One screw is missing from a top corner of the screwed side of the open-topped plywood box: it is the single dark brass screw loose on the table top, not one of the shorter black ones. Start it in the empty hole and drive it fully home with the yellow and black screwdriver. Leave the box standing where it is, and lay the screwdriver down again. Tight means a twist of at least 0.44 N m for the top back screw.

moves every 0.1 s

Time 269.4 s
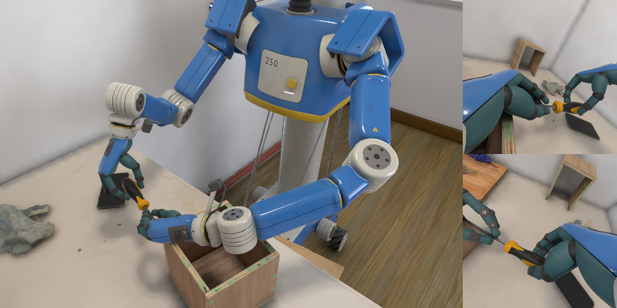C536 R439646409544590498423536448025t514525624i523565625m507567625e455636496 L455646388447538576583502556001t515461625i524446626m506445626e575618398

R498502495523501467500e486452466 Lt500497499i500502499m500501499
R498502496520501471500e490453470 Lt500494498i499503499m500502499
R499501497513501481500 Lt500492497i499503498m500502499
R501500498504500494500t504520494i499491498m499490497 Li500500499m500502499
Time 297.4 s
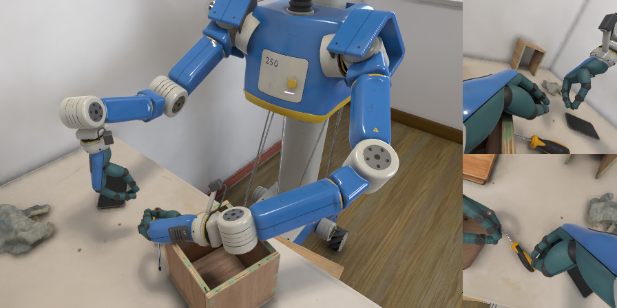C536 R440645408571568517441571461001t516539623i524556625m506554624e452618483 L455646388447538576583502556000t515458624i524449625m506447624e575618398

Rt500502501i500496500m500497501 Lt501494499m500503500
Rm500497500 Lt500497499i499503499m500501500
R500500500500500500500t500504500i500497500 L500500500500500500500t500497499m500501499
Rt500502500i500499500
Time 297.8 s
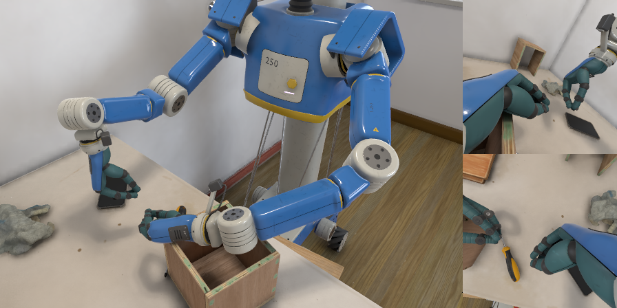C536 R440645408571568517441571462000t516540624i524552625m506551625e452618483 L455646388448539576583502556000t515458624i524450625m506449625e575617398

R500499500t501511496i498495498m499494497
Rt502521491i497490496m499489495
Rt503524489i497488495m499488494
hold
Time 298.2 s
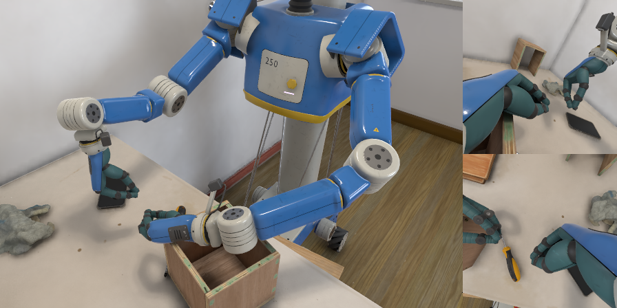C536 R440645408571568517441571462000t516545623i524551625m506548624e452618482 L455646388448539576583502556000t515458624i524449625m506449625e575617398

R504501503499504504500t501514493i498495497m499497497e499509507 L500494501t500499500i500499500m500499500
R511502506497509510500t499492500i500510501m501514501e499523517 L500485501t500508501i501491501m500491501
R517503509496512514500t499472502i501525502m501525503 L499475499500500500500t500516500i502485500m500485500
R519502509496513515500t499468502i502523501m500526502 L498467495499499499500t500516500i500484500m500485500
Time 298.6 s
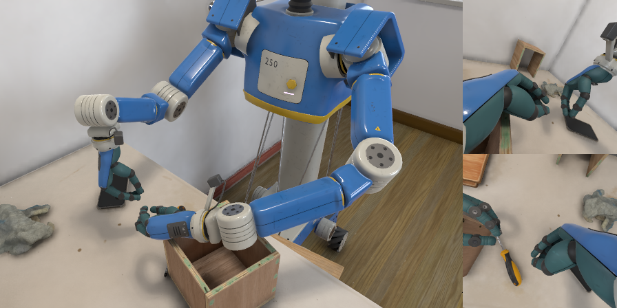C536 R443647409564576508430562466009t515537623i525561626m506560625e452626488 L454641388448538576583501556009t515465625i525442626m506440625e576615397

R519502508496513514500i500519500m500520501 L496469490497499497500t500511500
R518503508496513514500i499509499e507520514 L493478484496499496500
R517504508496513514500t500497500m500504499e501515515 L492487483496499496500
R517504508496513514500i499500499e501512513 L492491486496499496500
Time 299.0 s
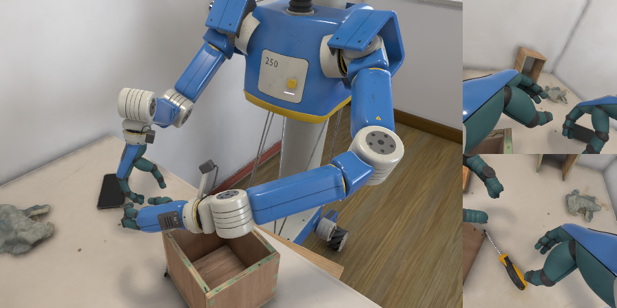C536 R450649412547588492413544478051t515514624i524580626m506580626e455635495 L452632382449544573582500557029t515475625i524431626m506431625e572606394

R518505508496513515500 L495494491
R520505507496513515500m501500500
R520507506496513514500e507509505
R520510505496513514500e490496505 L501498501499499500500
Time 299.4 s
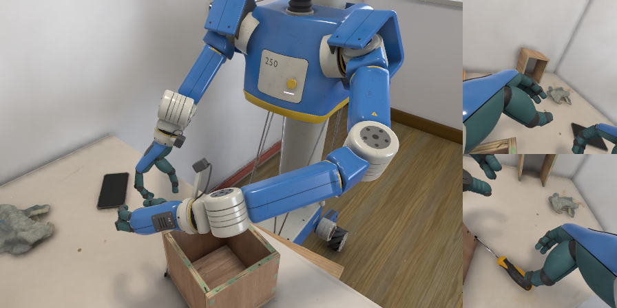C536 R457652414525595480403524493050t515514624i524579625m507580625e458640498 L451631379449547572582500558030t515476625i524431626m506431625e570604394

R517519504497512513500e486492504
R515526502497509510500e498500502
R512529499498506506500e508508502
R507528497
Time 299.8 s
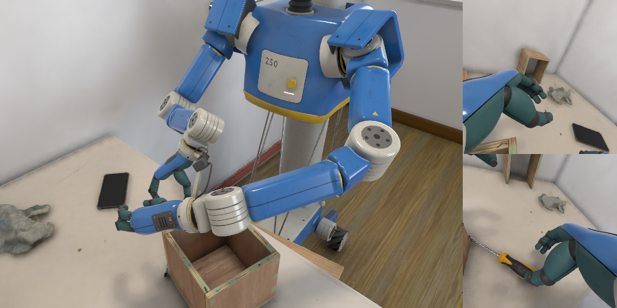C536 R462662414507596474401509506050t515514624i524579625m507580625e456640499 L451631379449547571581500558030t515476625i524431626m506431625e570604394

R504523497
R502518498
R501510499
hold
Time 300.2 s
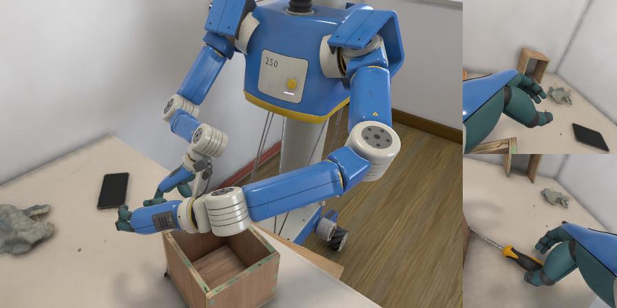C536 R463670413507596474401509507050t515514624i524579625m507580625e459642500 L451631379449547571581500558030t515476625i524431626m506431625e570604394

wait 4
R501498502 L499499502
hold
hold
L500498502
hold
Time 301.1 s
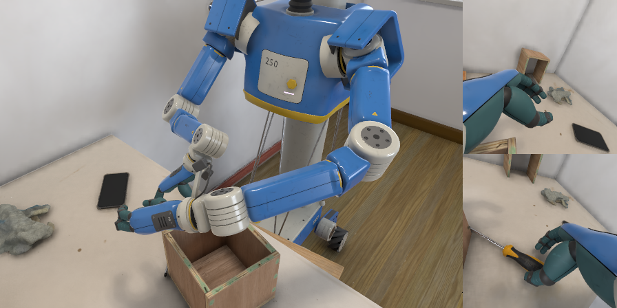C536 R464670413507596474401509506050t515514624i524579625m507580625e459643500 L450631379449547571581500558030t515476625i524431626m506431625e570604394

hold
R500503501
R499509501
R499513501
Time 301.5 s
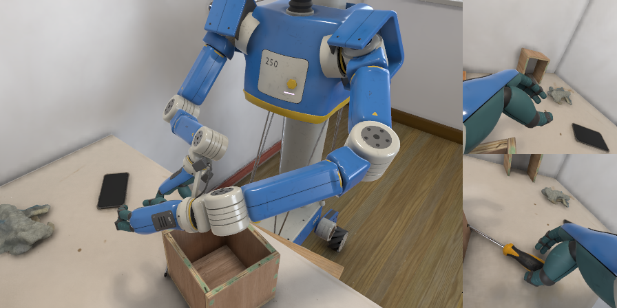C536 R463672413507596474401509506050t515514624i524579625m507580625e459643501 L450631379449547571581500558030t515476625i524431626m506431625e570604394

R499512501
R500507501
hold
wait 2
Rt500505500i500495500m500495500
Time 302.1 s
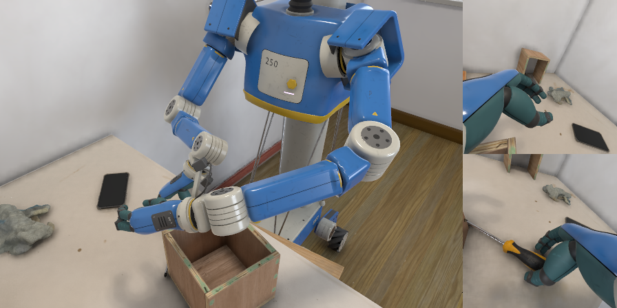C536 R463675413507596474401509506050t515514624i524579625m507580625e460644502 L450631379449547571581500558030t515476625i524431626m506431625e570604394

hold
Rt500505500i500495500m500495500
Rt500504500i500496500m500495500
Rt500504500i500496500m500495500
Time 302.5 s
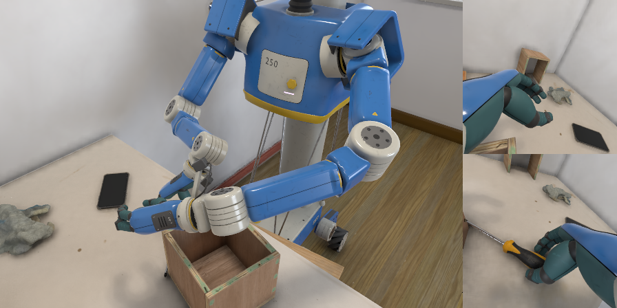C536 R463675413507596474401509506039t515519624i524573625m507573625e460644502 L450631379449547571581500558030t515476625i524431626m506431625e570604394

Rt500504500i500496500m500495500
Rt500504500i500496500m500495500
Rt500504500i500496500m500495500
Rt500505500i500496500m500495500
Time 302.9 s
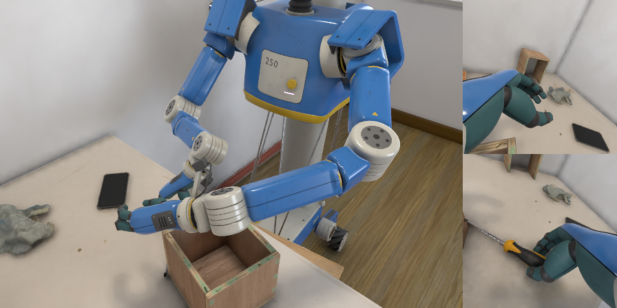C536 R463675413507596474401509506030t515523625i524568625m507567626e460644502 L450631379449547571581500558030t515476625i524431626m506431625e570604394

Rt500499500i500496500m499500500
Ri500495500
Rt500507499i500499500m500496499
Rt501515497i499498499m500493498
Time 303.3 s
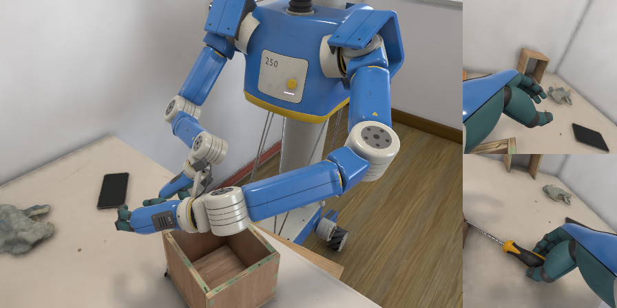C536 R463675413507596474401509506028t515522625i524565626m506566625e460644502 L450631379449547571581500558030t515476625i524431626m506431625e570604394

Rt502520495i499495498m500492497
Ri499493498m500491497
hold
hold
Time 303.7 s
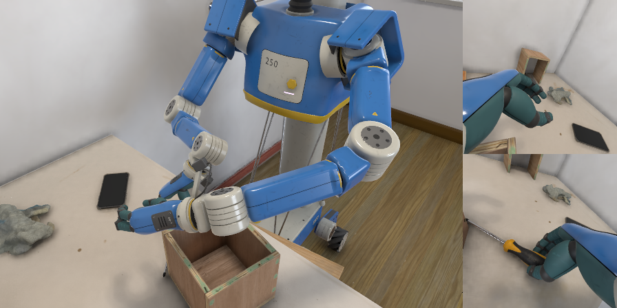C536 R463675413507596474401509506026t516525624i524566625m507566626e460644502 L450631379449547571581500558030t515476625i524431626m506431625e570604394

R495493508t501516496
R489487516
R483481525e482497519
R480477529499499501500
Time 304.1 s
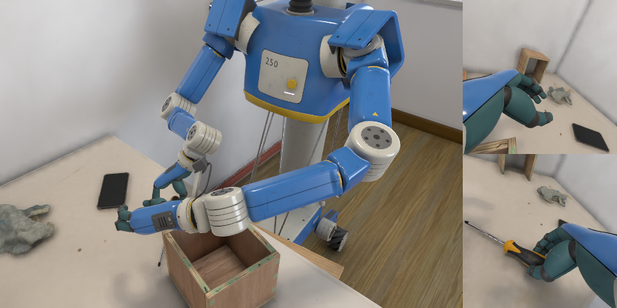C536 R458670420507596473401509506026t516525624i524566625m507566626e456644506 L451631379449547571581500558030t515476625i524431626m506431625e570604394

R477474527498497505500
R477474522497494510500
R481478514496492515500
R485483506496492517500
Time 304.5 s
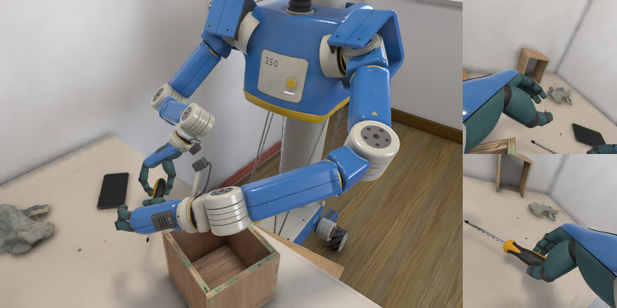C536 R449661427494595469400493497026t516525624i524566625m507566626e447641516 L450631379449547571581500558030t515476625i524431626m506431625e570604394

R488486501495491517500
R490488499495491517500
R491489498495491517500e486489509
R491490497495491517500e487488508
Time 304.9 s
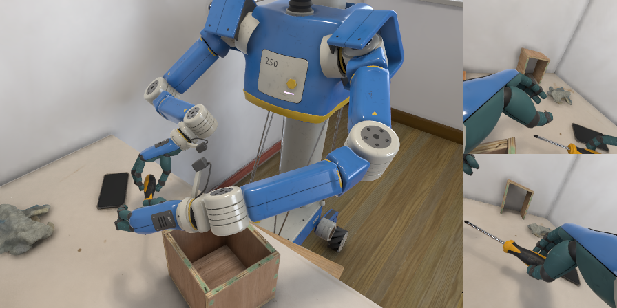C536 R444657426476589461406469486026t516525624i524566625m507566626e441637521 L450631379449547571581500558030t515476625i524431626m506431625e570604394

R490490497495491517500e488489509
R491490497495491517500e490490509
R491490497495492517500m499490496e490490509
R491491497495491517500
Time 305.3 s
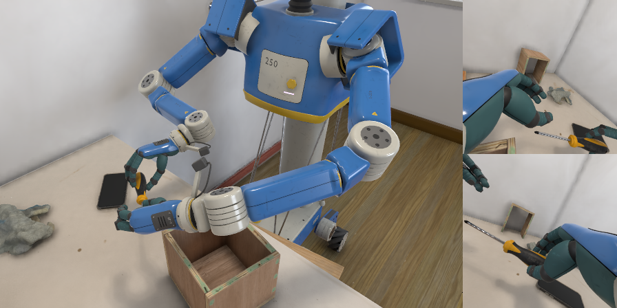C536 R440653424461578451419446478026t516525624i524566625m507566626e436633525 L450631379449548571581500558030t515476625i524431626m506431625e570604394

R491491496495491517500
R491491496494491517500
R491491496494491517500
R492491496495491517500
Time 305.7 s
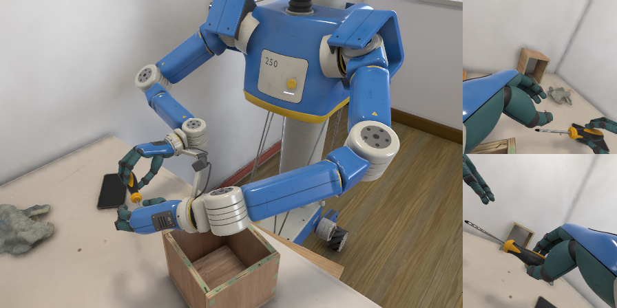C536 R435649421451563440438426474026t516525624i524565625m507566625e433629529 L450631379449548571581500558030t515476625i524431626m506431625e570604394

R495490494495491517500e493490504
R497490493495492517500e494491500
R502491491496493514500
R506493492497495510500
